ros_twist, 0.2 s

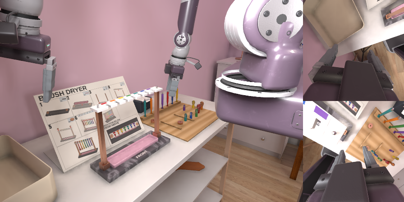R 419 -150 232, 20 3 -98, 62 -78 10, 56. L 468 411 368, 23 12 -97, -68 -69 -24, 94. Base. Camera 18 573 486, 54 -77 -35, -82 -57 -1

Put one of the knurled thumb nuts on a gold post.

right_twist: {linear: {x: 0.158, y: -0.089, z: -0.174}, angular: {x: 0.20, y: -0.18, z: -0.76}}
right_gripper: {position: 0.056}
left_twist: {linear: {x: -0.003, y: -0.001, z: 0.000}, angular: {x: 0.00, y: 0.00, z: 0.00}}
left_gripper: {position: 0.094}
cmd_vel: {linear: {x: 0.000, y: 0.000}, angular: {z: 0.00}}
